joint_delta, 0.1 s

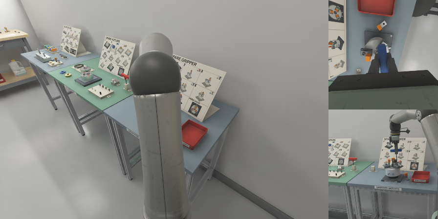R joints 36 22 -13 80 5 79 118, 412 -381 217, 0 0 -100, -22 98 0, 17. Torso joints 432. Camera -12 84 606, 51 -60 -61, -76 -65 0

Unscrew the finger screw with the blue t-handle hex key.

R508500511502496497435491
